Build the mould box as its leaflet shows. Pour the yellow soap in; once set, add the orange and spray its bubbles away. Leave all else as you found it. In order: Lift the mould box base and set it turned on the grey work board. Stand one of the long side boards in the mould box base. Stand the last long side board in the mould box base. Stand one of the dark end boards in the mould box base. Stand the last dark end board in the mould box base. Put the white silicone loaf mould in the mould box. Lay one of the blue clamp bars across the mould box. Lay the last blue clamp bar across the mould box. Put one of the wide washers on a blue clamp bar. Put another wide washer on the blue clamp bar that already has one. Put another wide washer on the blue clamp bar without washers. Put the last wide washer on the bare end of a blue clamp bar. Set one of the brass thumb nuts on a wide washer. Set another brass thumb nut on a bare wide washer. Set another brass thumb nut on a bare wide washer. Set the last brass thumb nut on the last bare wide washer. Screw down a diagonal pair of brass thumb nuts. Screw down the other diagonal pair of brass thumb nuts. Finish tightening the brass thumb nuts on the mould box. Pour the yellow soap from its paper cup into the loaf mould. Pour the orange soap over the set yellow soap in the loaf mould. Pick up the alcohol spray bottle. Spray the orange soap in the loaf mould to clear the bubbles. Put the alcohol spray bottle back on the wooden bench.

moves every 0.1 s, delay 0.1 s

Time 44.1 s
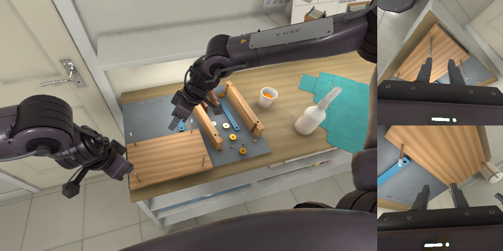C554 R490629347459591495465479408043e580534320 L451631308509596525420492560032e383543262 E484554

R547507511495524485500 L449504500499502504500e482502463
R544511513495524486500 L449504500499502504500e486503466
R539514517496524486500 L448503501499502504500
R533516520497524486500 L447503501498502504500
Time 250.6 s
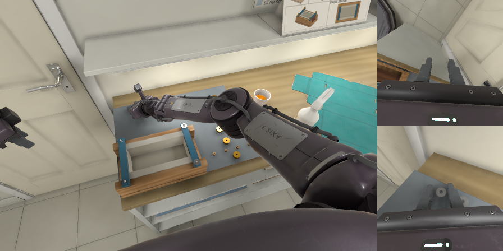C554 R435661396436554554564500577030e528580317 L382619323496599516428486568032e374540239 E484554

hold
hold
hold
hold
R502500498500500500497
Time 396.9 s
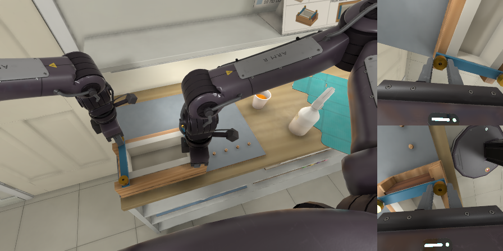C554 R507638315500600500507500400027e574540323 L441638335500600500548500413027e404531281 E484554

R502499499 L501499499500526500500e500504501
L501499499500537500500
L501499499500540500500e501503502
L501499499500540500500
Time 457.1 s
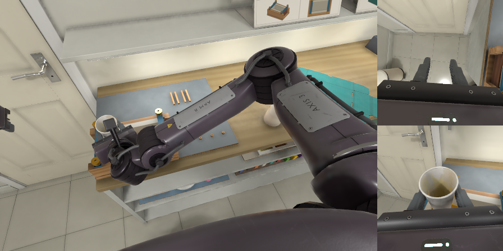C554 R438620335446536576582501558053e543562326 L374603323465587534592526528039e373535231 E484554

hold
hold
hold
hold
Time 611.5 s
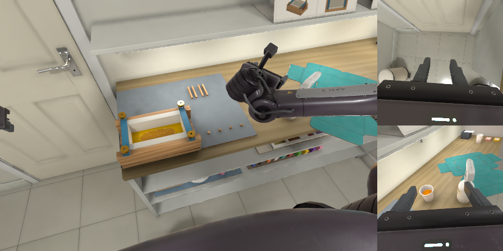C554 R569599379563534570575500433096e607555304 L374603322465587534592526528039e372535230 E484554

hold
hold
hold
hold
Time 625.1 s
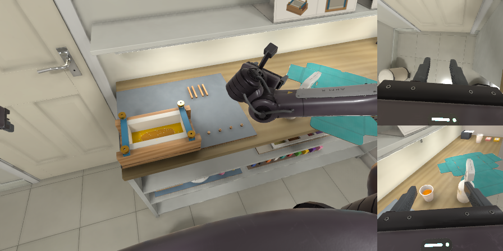C554 R569599379563534570575500433096e607555304 L374603322465587534592526528039e372535230 E484554

hold
hold
hold
hold
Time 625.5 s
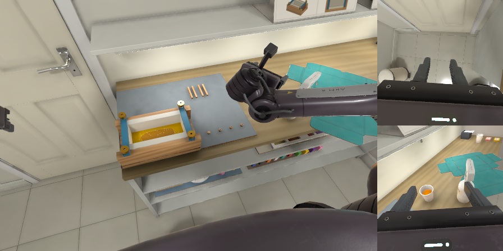C554 R569599379563534570575500433096e607555304 L374603322465587534592526528039e372535230 E484554

hold
hold
hold
hold
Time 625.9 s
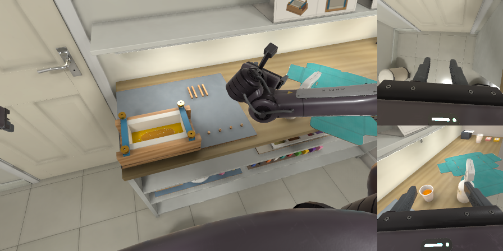C554 R569599379563534570575500433096e607555304 L374603322465587534592526528039e372535230 E484554

hold
hold
hold
hold
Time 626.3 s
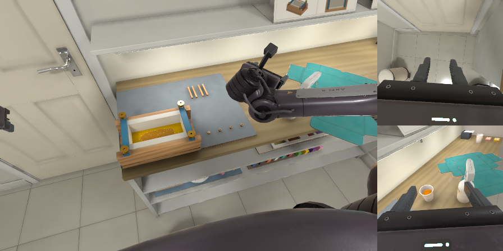C554 R569599379563534570575500433096e607555304 L374603322465587534592526528039e372535230 E484554

hold
hold
hold
hold
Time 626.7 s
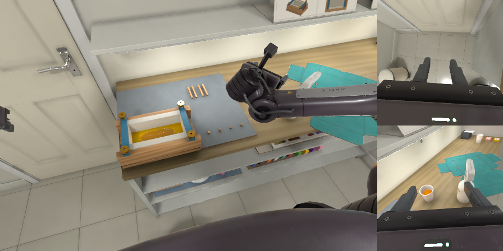C554 R569599379563534570575500433096e607555304 L374603322465587534592526528039e372535230 E484554

hold
hold
hold
hold
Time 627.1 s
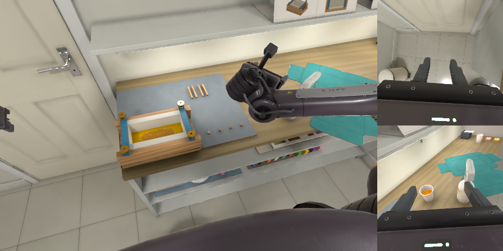C554 R569599379563534570575500433096e607555304 L374603322465587534592526528039e372535230 E484554

hold
hold
hold
hold
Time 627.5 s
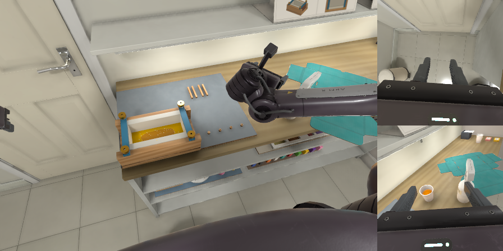C554 R569599379563534570575500433096e607555304 L374603322465587534592526528039e372535230 E484554

hold
hold
hold
hold
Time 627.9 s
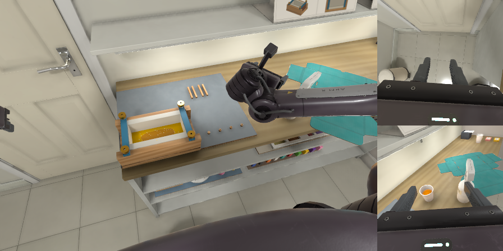C554 R569599379563534570575500433096e607555304 L374603322465587534592526528039e372535230 E484554

hold
hold
hold
hold
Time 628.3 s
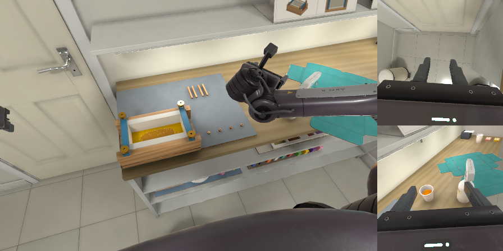C554 R569599379563534570575500433096e607555304 L374603322465587534592526528039e372535230 E484554

hold
hold
hold
hold
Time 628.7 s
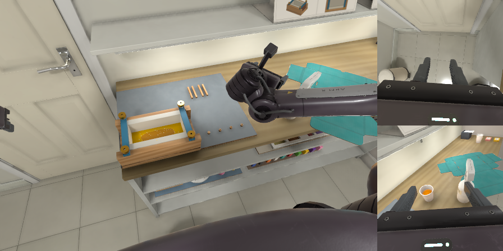C554 R569599379563534570575500433096e607555304 L374603322465587534592526528039e372535230 E484554

hold
hold
hold
hold
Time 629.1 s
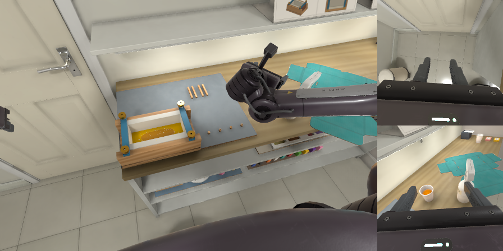C554 R569599379563534570575500433096e607555304 L374603322465587534592526528039e372535230 E484554

hold
hold
hold
hold
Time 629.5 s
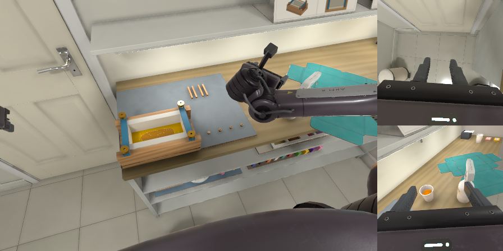C554 R569599379563534570575500433096e607555304 L374603322465587534592526528039e372535230 E484554

hold
hold
hold
hold
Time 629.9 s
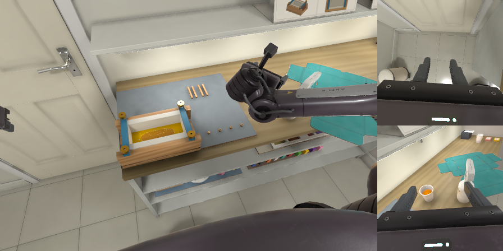C554 R569599379563534570575500433096e607555304 L374603322465587534592526528039e372535230 E484554

hold
hold
hold
hold
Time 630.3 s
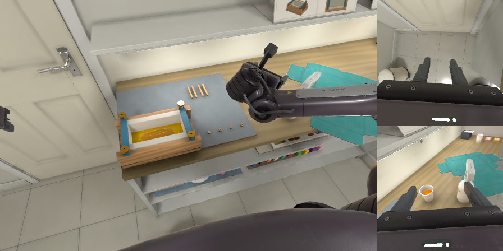C554 R569599379563534570575500433096e607555304 L374603322465587534592526528039e372535230 E484554

hold
hold
hold
hold
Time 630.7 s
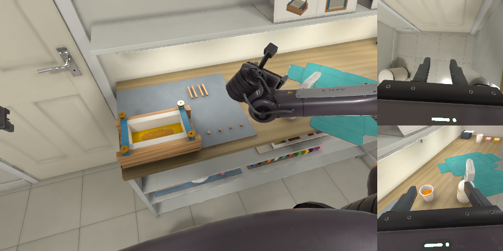C554 R569599379563534570575500433096e607555304 L374603322465587534592526528039e372535230 E484554

hold
hold
hold
hold
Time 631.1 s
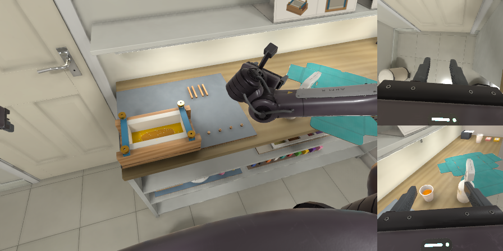C554 R569599379563534570575500433096e607555304 L374603322465587534592526528039e372535230 E484554

hold
hold
hold
hold
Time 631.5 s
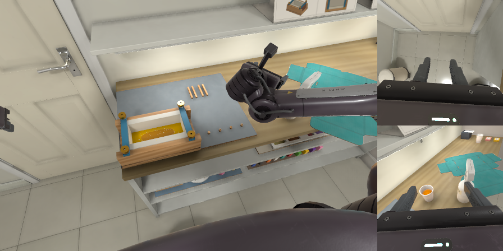C554 R569599379563534570575500433096e607555304 L374603322465587534592526528039e372535230 E484554

hold
hold
hold
hold
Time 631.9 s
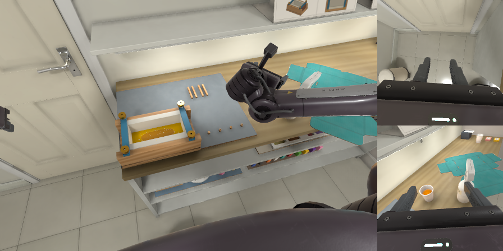C554 R569599379563534570575500433096e607555304 L374603322465587534592526528039e372535230 E484554

hold
hold
hold
hold
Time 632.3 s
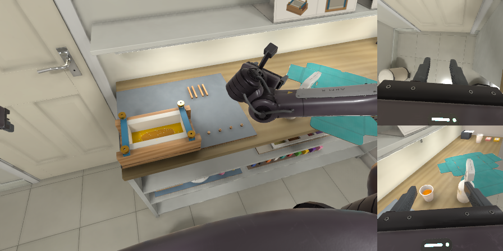C554 R569599379563534570575500433096e607555304 L374603322465587534592526528039e372535230 E484554

hold
hold
hold
hold
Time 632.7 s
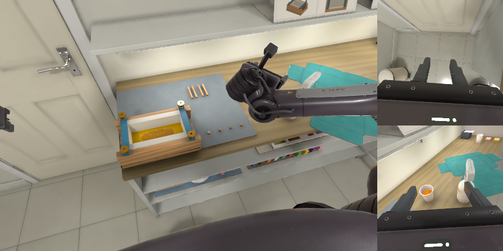C554 R569599379563534570575500433096e607555304 L374603322465587534592526528039e372535230 E484554

hold
hold
hold
hold
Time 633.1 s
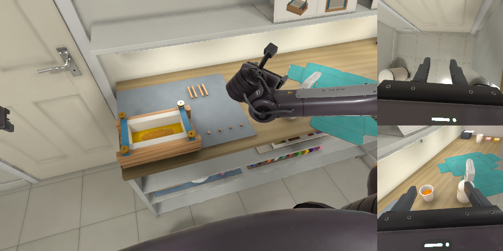C554 R569599379563534570575500433096e607555304 L374603322465587534592526528039e372535230 E484554

hold
hold
hold
hold
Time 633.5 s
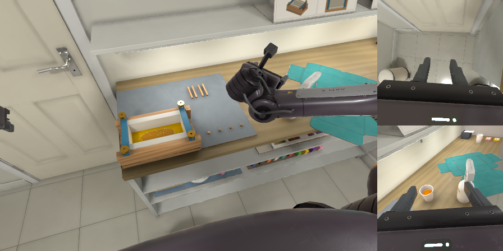C554 R569599379563534570575500433096e607555304 L374603322465587534592526528039e372535230 E484554

hold
hold
hold
hold
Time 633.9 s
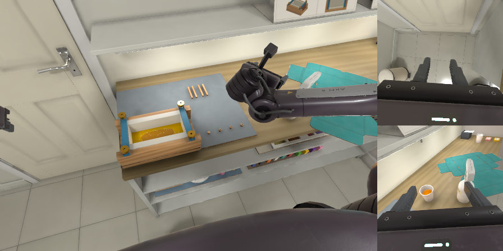C554 R569599379563534570575500433096e607555304 L374603322465587534592526528039e372535230 E484554

hold
hold
hold
hold
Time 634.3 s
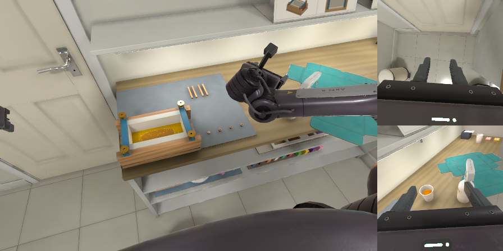C554 R569599379563534570575500433096e607555304 L374603322465587534592526528039e372535230 E484554

hold
hold
hold
hold
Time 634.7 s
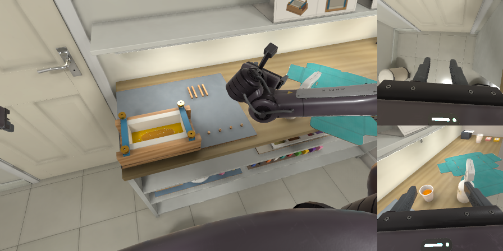C554 R569599379563534570575500433096e607555304 L374603322465587534592526528039e372535230 E484554

hold
hold
hold
hold
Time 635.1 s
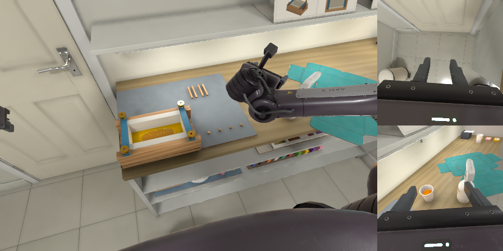C554 R569599379563534570575500433096e607555304 L374603322465587534592526528039e372535230 E484554

hold
hold
hold
hold
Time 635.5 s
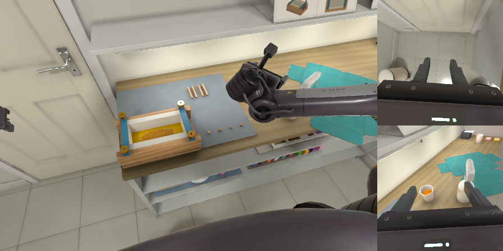C554 R569599379563534570575500433096e607555304 L374603322465587534592526528039e372535230 E484554

hold
hold
hold
hold
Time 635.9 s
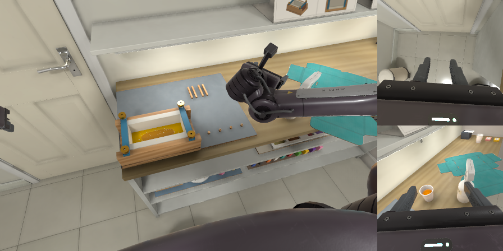C554 R569599379563534570575500433096e607555304 L374603322465587534592526528039e372535230 E484554

hold
hold
hold
hold
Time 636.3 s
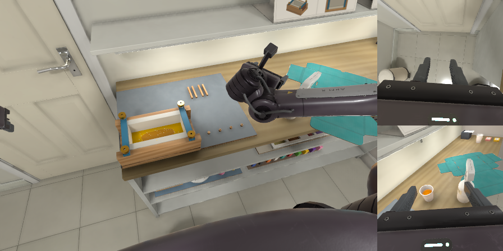C554 R569599379563534570575500433096e607555304 L374603322465587534592526528039e372535230 E484554

hold
hold
hold
hold
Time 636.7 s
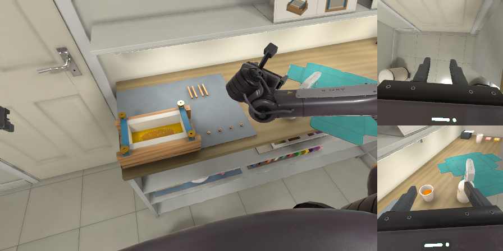C554 R569599379563534570575500433096e607555304 L374603322465587534592526528039e372535230 E484554

hold
hold
hold
hold
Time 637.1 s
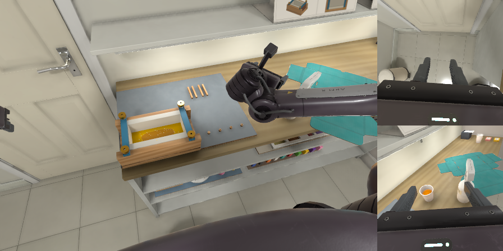C554 R569599379563534570575500433096e607555304 L374603322465587534592526528039e372535230 E484554

hold
hold
hold
hold
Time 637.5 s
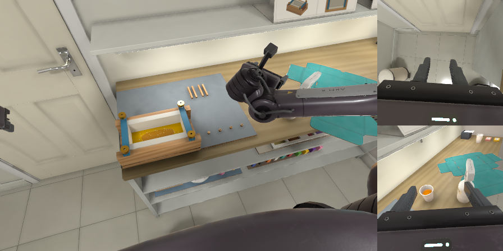C554 R569599379563534570575500433096e607555304 L374603322465587534592526528039e372535230 E484554

hold
hold
hold
hold
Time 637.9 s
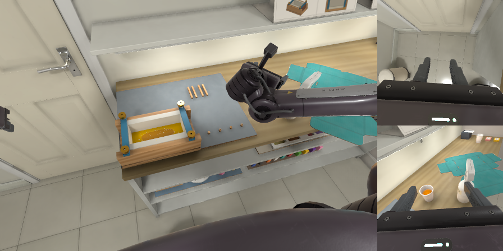C554 R569599379563534570575500433096e607555304 L374603322465587534592526528039e372535230 E484554

hold
hold
hold
hold
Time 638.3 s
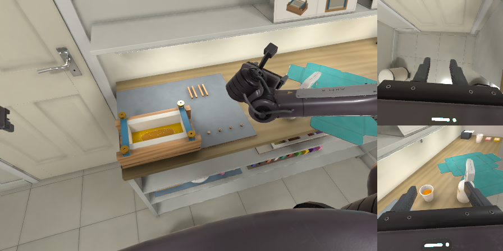C554 R569599379563534570575500433096e607555304 L374603322465587534592526528039e372535230 E484554

hold
hold
hold
hold
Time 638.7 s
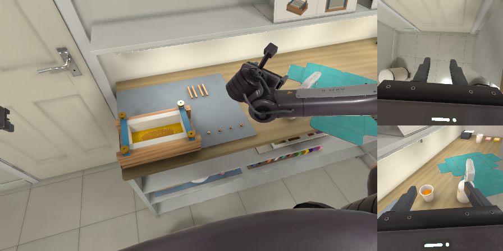C554 R569599379563534570575500433096e607555304 L374603322465587534592526528039e372535230 E484554

hold
hold
hold
hold
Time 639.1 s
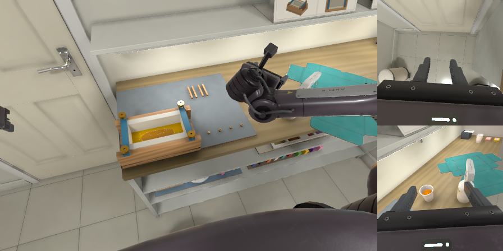C554 R569599379563534570575500433096e607555304 L374603322465587534592526528039e372535230 E484554

hold
hold
hold
hold
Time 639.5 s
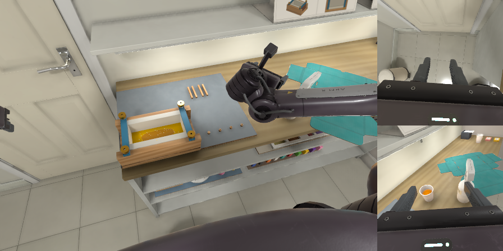C554 R569599379563534570575500433096e607555304 L374603322465587534592526528039e372535230 E484554

hold
hold
hold
hold
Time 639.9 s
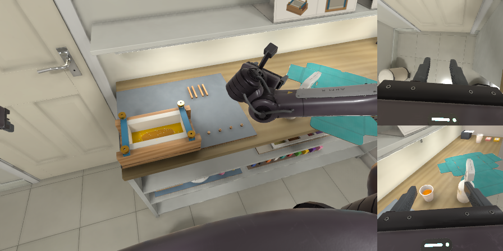C554 R569599379563534570575500433096e607555304 L374603322465587534592526528039e372535230 E484554

hold
hold
hold
hold
